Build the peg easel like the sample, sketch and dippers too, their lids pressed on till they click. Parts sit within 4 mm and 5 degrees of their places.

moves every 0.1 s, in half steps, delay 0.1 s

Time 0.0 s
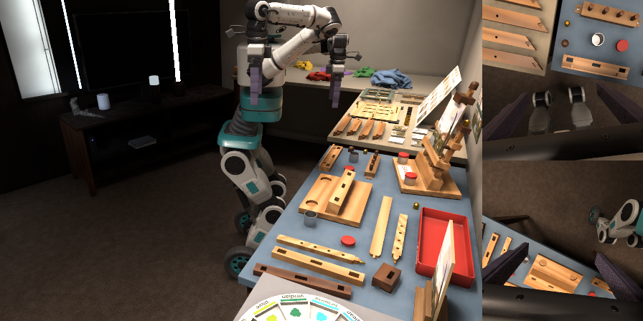C525 R515583535500600500512500599128e577527577 L607617640500600500488500401128e613564713

hold
R500494500 L500494500
R500480500e500482500 L500480500e500482500
R500466500e500464500 L500466500e500464500
R500460500e500458500 L500460500e500458500
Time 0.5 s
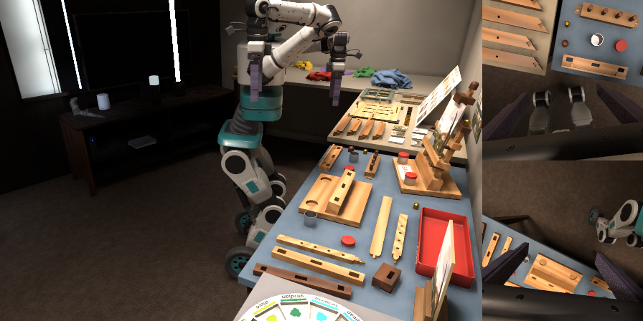C525 R515578535500600500512500599128e577523577 L607613640500600500488500401128e613560713

R500466500e501462498 L500466500e500464500
R500478500e501474498 L500478500e500476500
hold
hold
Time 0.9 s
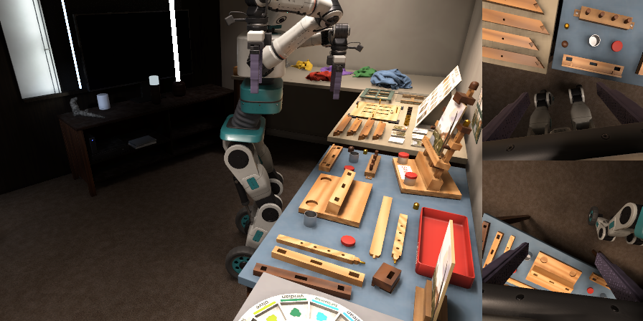C525 R515573535500600500512500599128e577518577 L607608640500600500488500401128e613554713

hold
R500498500
hold
B500500499
B500500495
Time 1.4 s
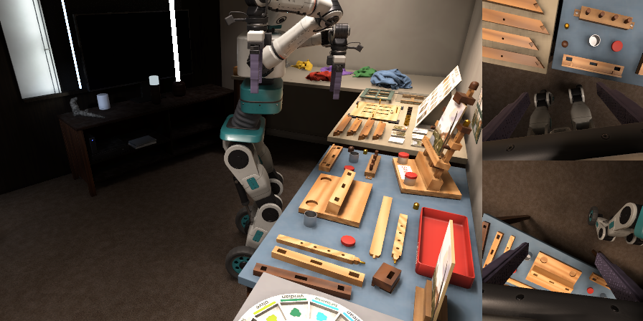C525 R515573535500600500512500599128e577518577 L607608640500600500488500401128e613554713

B500500488
B500500482
B500500475
B500500469
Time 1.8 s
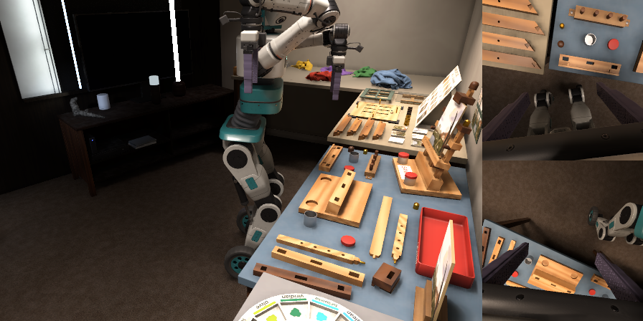C525 R508573536500600500518500598128e572518574 L605608635500600500482500402128e616554708

R498500499 L498500499 B500500463
B500500458
B500500453
B500500447
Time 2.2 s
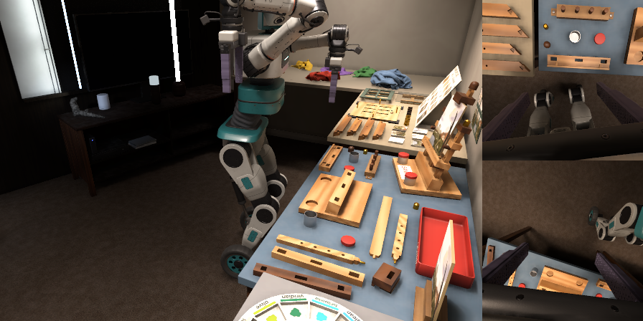C525 R491573538500600500530500595128e559518567 L600608624500600500470500405128e620554695

R499500502 B500500442
B500500438
L501500498 B500500434
R498500499 B500500430
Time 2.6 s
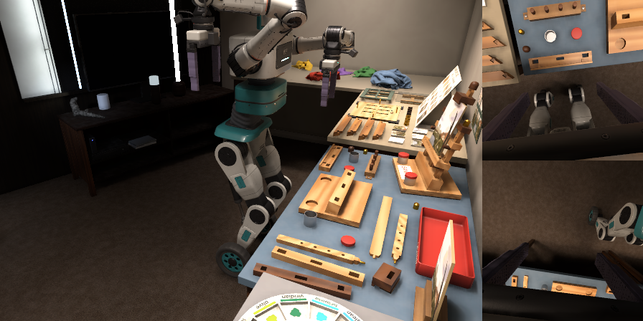C525 R467573545500600500548500588128e540518561 L591608609500600500452500412128e624554675

L498500500 B500500426
B500500424
B500500422
B500500420
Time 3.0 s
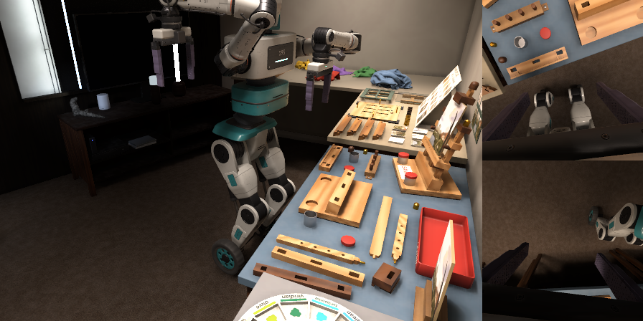C525 R440573560500600500567500574128e514518559 L575608593500600500433500426128e623554649

B500500418
B500500417
B500500417
B500500418
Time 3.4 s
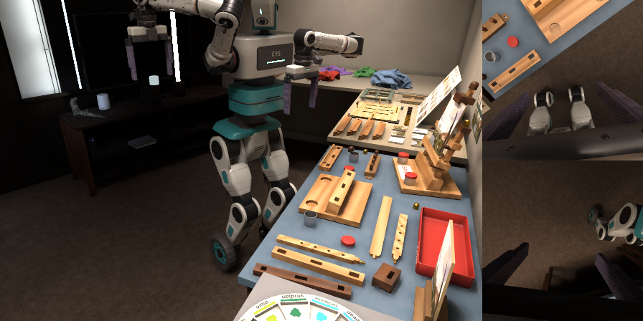C525 R413573587500600500585500552128e487518563 L552608580500600500415500448128e615554623

B500500418
B500500419
B500500421
B500500423
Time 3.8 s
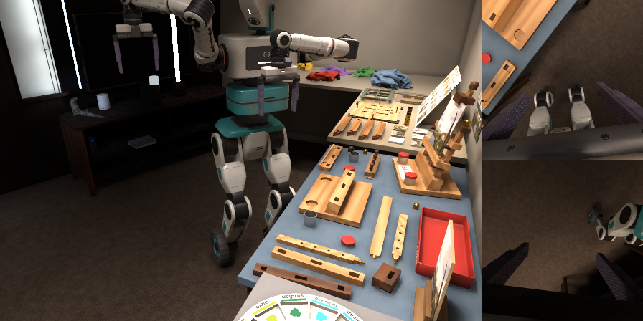C525 R398573612500600500595500532128e462518574 L532608574500600500405500468128e601554600

B500500425
B500500428
B500500432
B500500436
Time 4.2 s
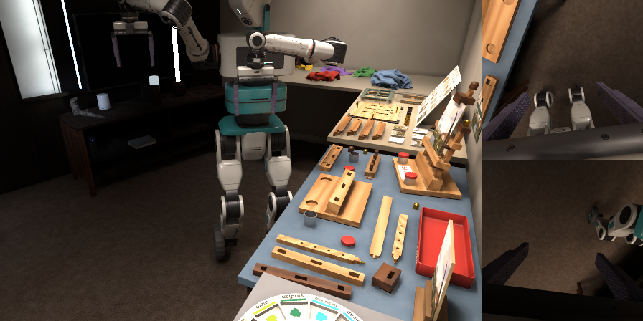C525 R389573640500600500599500510128e443518589 L511608573500600500401500490128e584554583

B500500441
B500500445
R501500499 B500500450
B500500455
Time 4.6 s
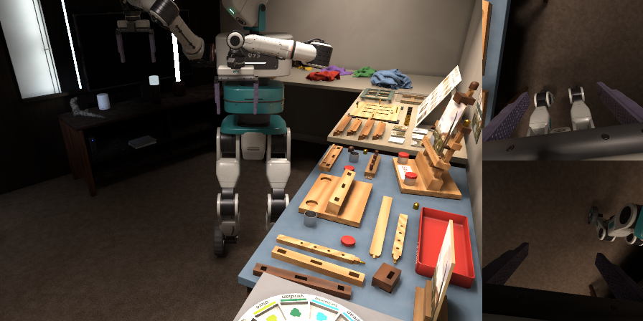C525 R386573662500600500600500493128e431518603 L495608576500600500400500507128e569554573

L501500498 B500500461
B500500467
B500500473
B500500479
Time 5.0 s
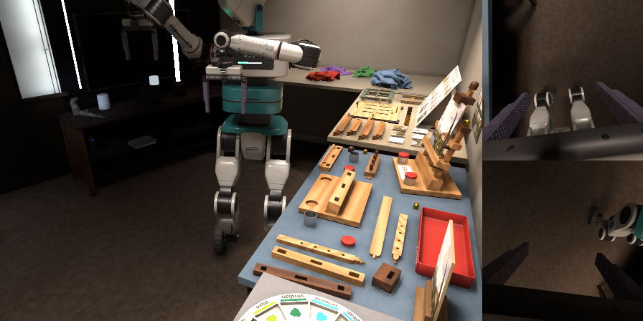C525 R387573676500600500598500482128e425518612 L486608579500600500402500518128e559554568

B500500485
R499500497 L503500499 B500500492
B501500498
B507500500
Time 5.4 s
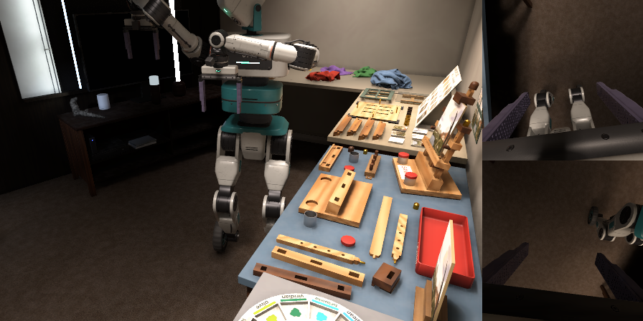C525 R387573679500600500598500479128e423518615 L483608580500600500402500521128e556554567

B517500500
B527500500
B536500500
B544500500
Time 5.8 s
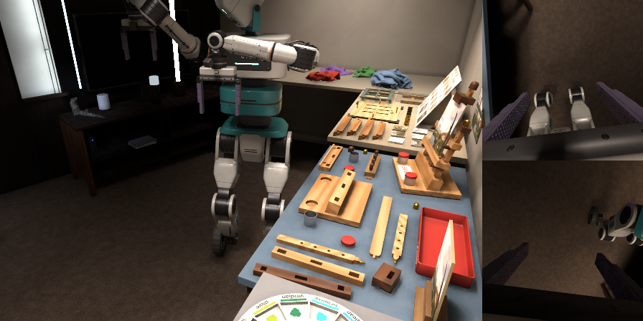C525 R385573669500600500598500479128e421518604 L481608569500600500402500521128e554554556

B551500500
B557500500
B562500500
B565500500
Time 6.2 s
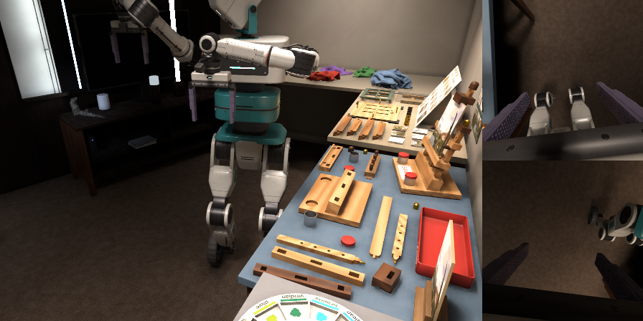C525 R380573644500600500598500479128e416518580 L476608545500600500402500521128e549554532

B566500501
B566500501
B565500500
B562500500
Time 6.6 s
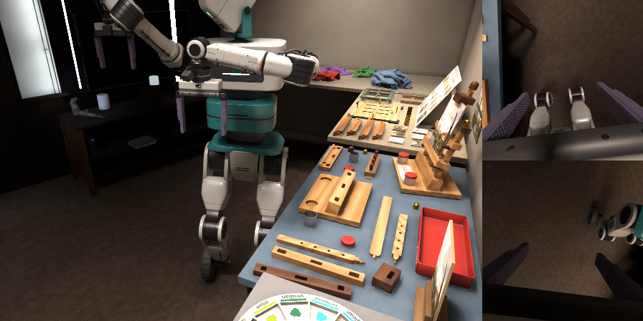C525 R374573615500600500598500480128e410518550 L470608515500600500402500520128e543554503

B558500500
B553500500
B546500500
B538500500
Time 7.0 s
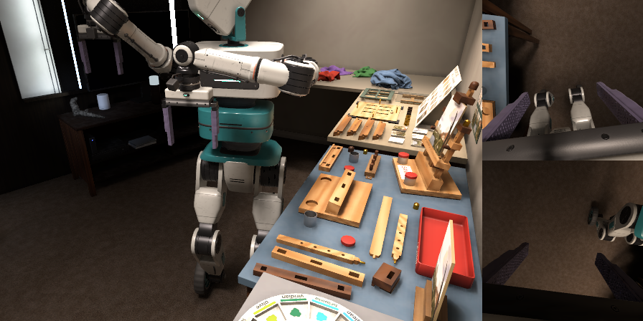C525 R368573589500600500598500480128e405518527 L465608490500600500402500520128e538554480

B529500500
B520500500
B511500500
B503500502
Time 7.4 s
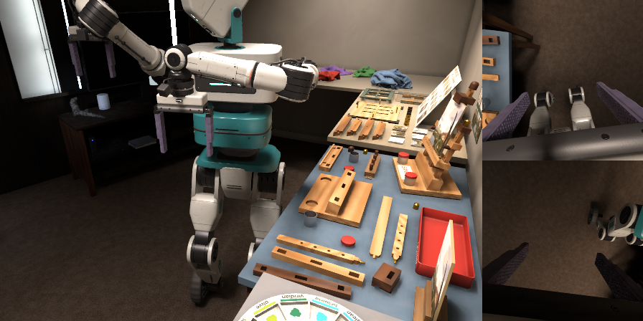C525 R367573582500600500598500480128e403518517 L463608482500600500402500520128e536554470

B499500507
B499500515
B500500523
B501500531
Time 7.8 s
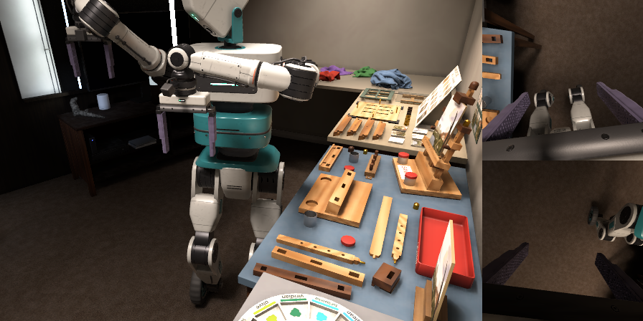C525 R366573577500600500599500484128e405518514 L467608482500600500401500516128e540554472

R501500498 B501500538
B500500545
B500500551
B500500557
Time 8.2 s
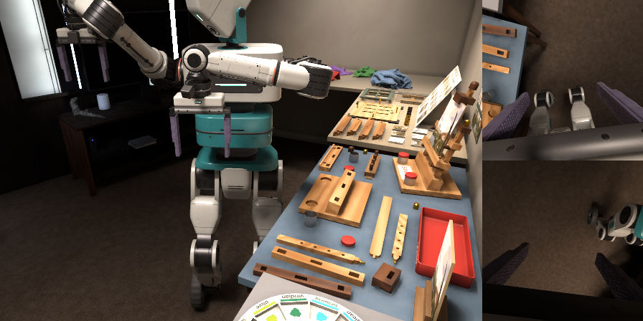C525 R367573559500600500600500497128e414518502 L479608478500600500400500503128e553554479

R500500497 L503500500 B500500563
B500500568
B500500571
B500500575
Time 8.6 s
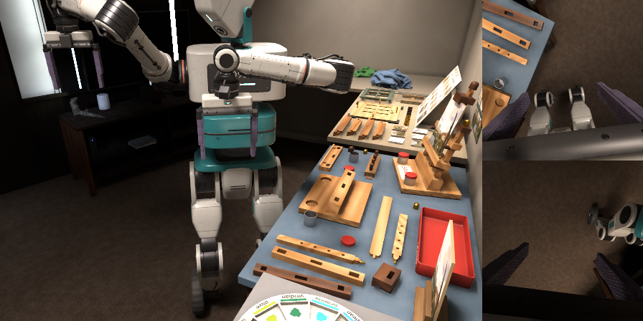C525 R372573532500600500598500518128e430518486 L499608476500600500402500482128e571554492

B500500578
B500500579
B500500580
B500500581
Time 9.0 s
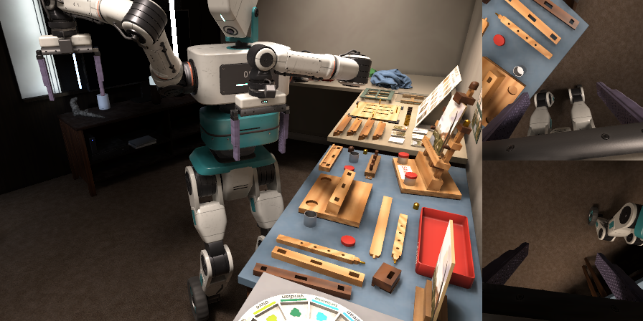C525 R385573502500600500591500541128e452518472 L521608480500600500409500459128e588554513

B500500581
B500500580
B500500578
B500500575
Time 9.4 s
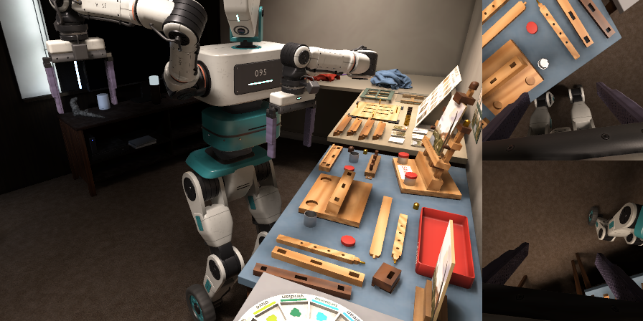C525 R405573477500600500578500563128e478518464 L543608488500600500422500437128e599554537

B500500571
B500500567
B500500563
B500500558
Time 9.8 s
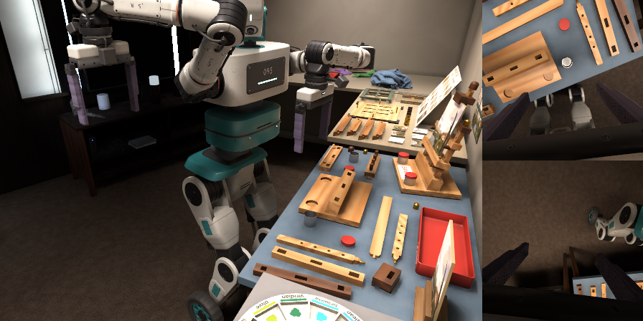C525 R426573459500600500563500578128e501518462 L559608500500600500437500422128e604554559

B500500551
B500500545
L498500498 B500500538
R498500502 B500500531
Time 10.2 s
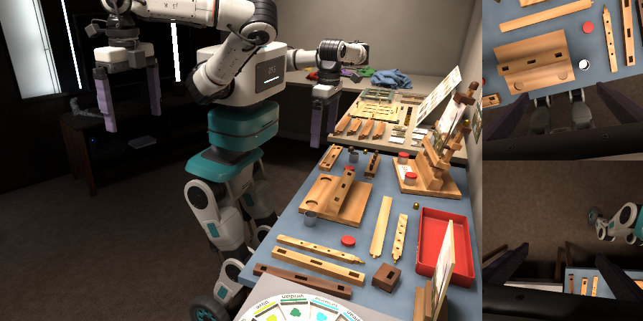C525 R443573450500600500551500586128e516518464 L568608509500600500449500414128e604554574

B500500523
B500500516
R498500500 B500500508
hold
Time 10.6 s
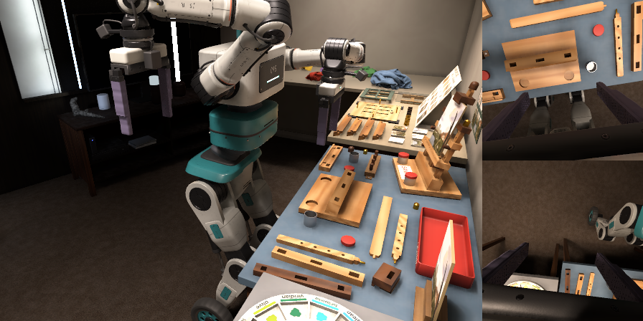C525 R449573448500600500547500588128e521518465 L571608513500600500453500412128e603554579

hold
hold
L500500500
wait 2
E503500
E520501
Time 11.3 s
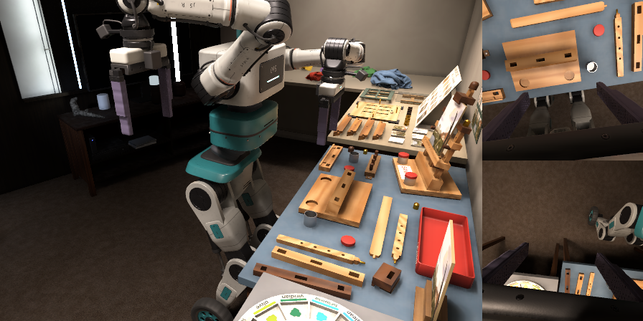C525 R449573448500600500547500588128e521518465 L571608513500600500453500412128e603554579

E550503
E584506
E611507
E625508
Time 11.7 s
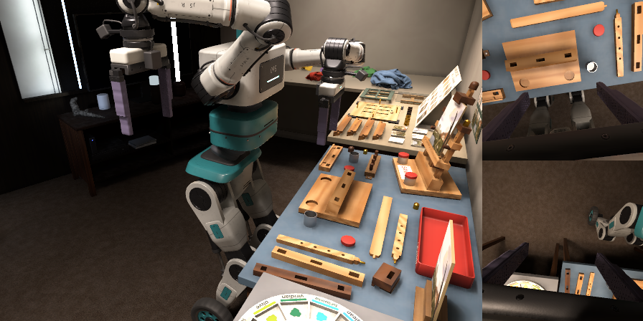C525 R449573448500600500547500588128e521518465 L571608513500600500453500412128e603554579

E623508
E605507
E573505
hold
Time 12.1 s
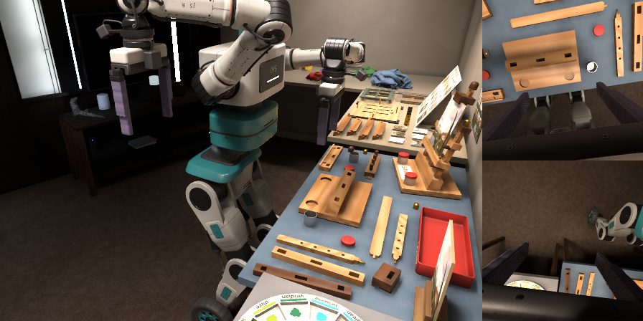C525 R449573448500600500547500588128e521518465 L571608513500600500453500412128e603554579

hold
hold
hold
hold
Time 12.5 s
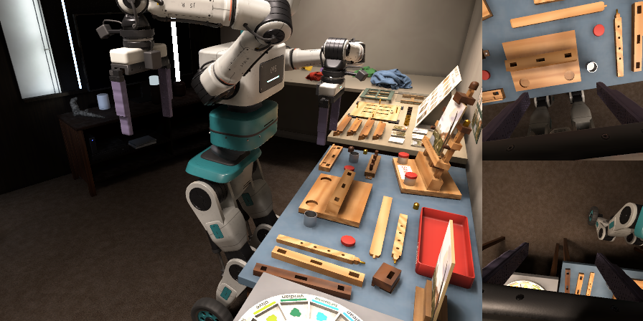C525 R449573448500600500547500588128e521518465 L571608513500600500453500412128e603554579

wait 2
R492492484501498511500
R485484467503496523500
R484480457505494531500
R482478453507492535500
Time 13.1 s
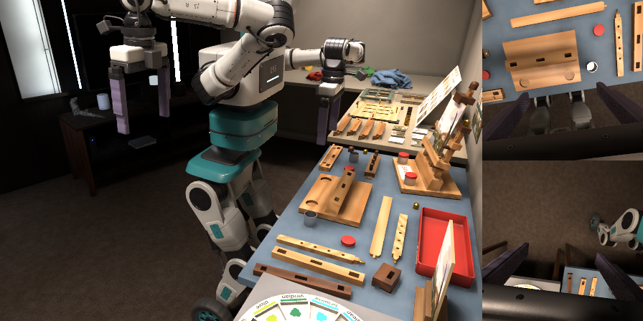C525 R446571443488599502545504589128e525523463 L571608513500600500453500412128e603554579

R482476453505492536500
R483474450505494536500
R486474453505494536500
R489476454506492537500
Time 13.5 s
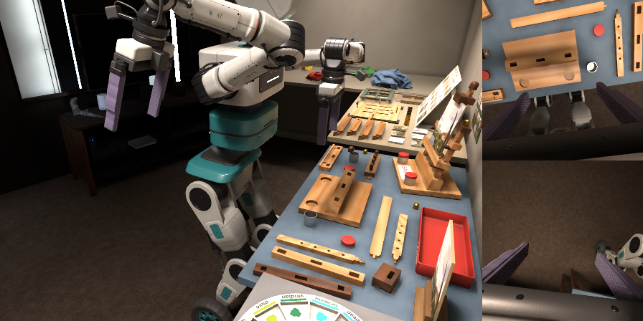C525 R443565432462592505538511592128e531534460 L571608513500600500453500412128e603554579

R495478455506492537500
R500478457506492537500
R501476459505492536500
R504476460507494535500
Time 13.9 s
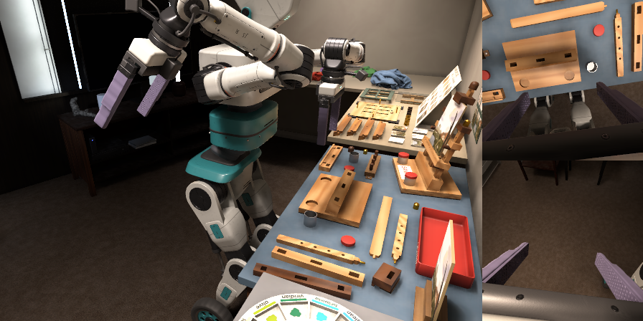C525 R442560422437577507528515595128e536547459 L571608513500600500453500412128e603554579

R509478461508494537500
R514482463508492537500
R519480463508492537500
R520480465508492537500
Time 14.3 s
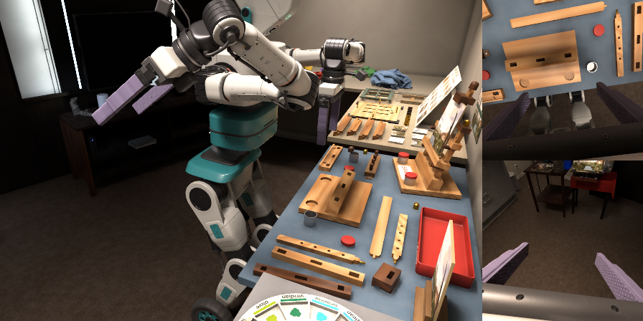C525 R444555414418556507519516597128e538561459 L571608513500600500453500412128e603554579

R523482467507492535500
R532484470507494535500e509554513
R536482470508494537500e504558512
R538484469508494537500e497560508
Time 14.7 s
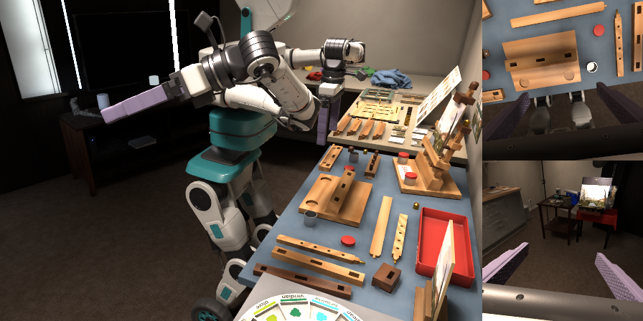C525 R451551407405531505509514599128e540574461 L571608513500600500453500412128e603554579

R539486471510494536500
R545488474510494536500
R550488476510494536500
R553490476510494536500
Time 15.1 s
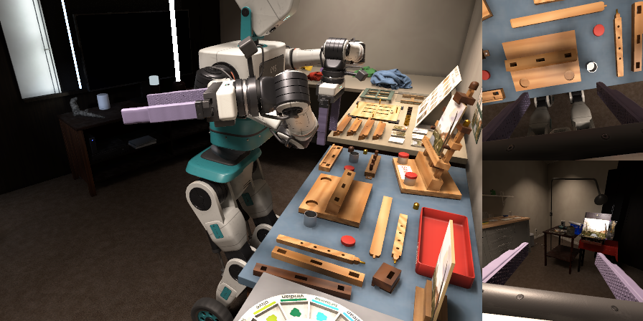C525 R460548400400503501501509600128e538586463 L571608513500600500453500412128e603554579

R556490477510494536500
R560490477510494536500
R566494479510494536500
R571496481510494536500
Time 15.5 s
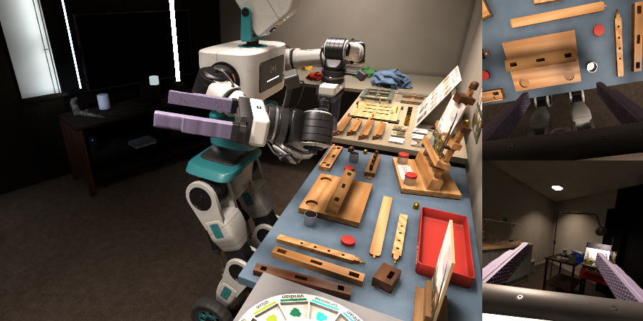C525 R473546395403476496496500600128e535597466 L571608513500600500453500412128e603554579

R572496482510494536500
R575496483510494536500
R577498484511494537500
R580498485511494537500
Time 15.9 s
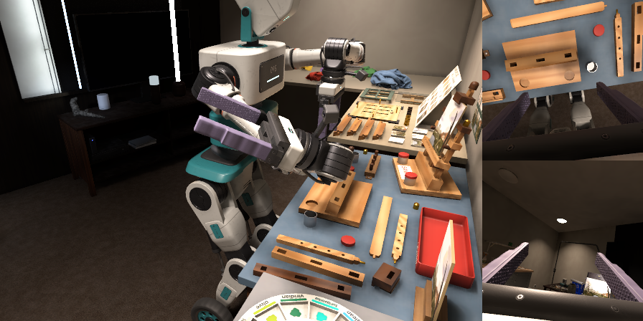C525 R490546391414451489492491599128e532605468 L571608513500600500453500412128e603554579

R583500486510496536500
R585500485510496536500
R585502485510494536500
R585502485510494536500e491518509
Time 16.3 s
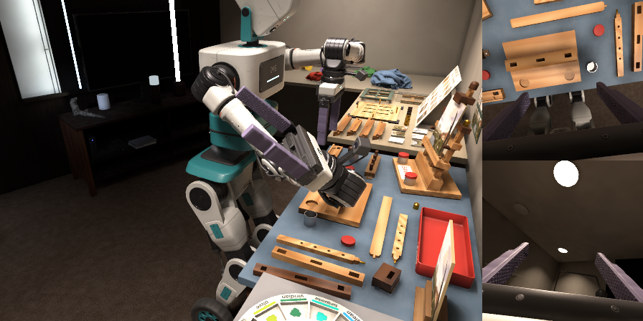C525 R511546388433428480492480598128e529610470 L571608513500600500453500412128e603554579

R586502486511496537500
R587504486511496537500
R586504484511494537500
R586504484511494537500
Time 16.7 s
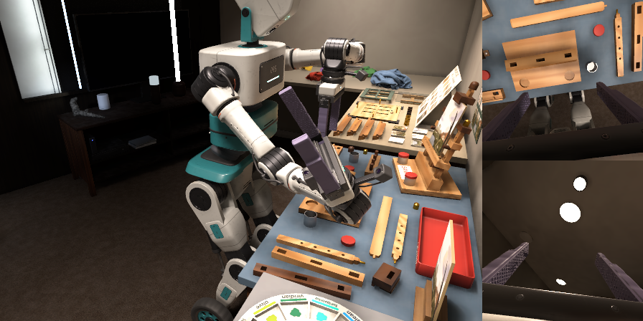C525 R528547385454416472495471596128e526614471 L571608513500600500453500412128e603554579

R587506486510494536500
R587506486510494536500
R587508486511494537500
R587508486511496537500
